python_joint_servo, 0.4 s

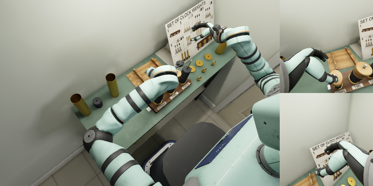R joints 11 49 13 135 61 -101 129, 469 -351 321, 63 44 -64, 57 -82 0, 58, tips 12 4 104, 20 75 106, 5 75 105. L joints 71 22 -57 112 79 -115 150, 423 -89 262, -7 -47 -88, -97 -19 18, 59, tips 13 -3 105, 20 -74 105, 5 -75 105. Torso joints 281. Base. Camera 186 235 866, 34 -31 -89, -65 -76 2
right.servo_j([0.198, 0.858, 0.222, 2.358, 1.061, -1.763, 2.248])
right.gripper.move(0.058)
right.move_thumb(0.012, 0.004, 0.104)
right.move_index(0.020, 0.075, 0.106)
right.move_middle(0.005, 0.075, 0.105)
left.servo_j([1.237, 0.384, -0.993, 1.960, 1.372, -2.012, 2.612])
left.gripper.move(0.059)
left.move_thumb(0.013, -0.003, 0.105)
left.move_index(0.020, -0.074, 0.105)
left.move_middle(0.005, -0.075, 0.105)
torso.move(0.281)
base.move(0.000, 0.000, 0.000)

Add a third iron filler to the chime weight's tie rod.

right.servo_j([0.197, 0.858, 0.223, 2.358, 1.062, -1.763, 2.248])
right.move_thumb(0.013, 0.003, 0.104)
right.move_index(0.020, 0.074, 0.105)
left.servo_j([1.210, 0.585, -0.904, 1.916, 1.557, -2.011, 2.460])
left.move_middle(0.005, -0.075, 0.106)
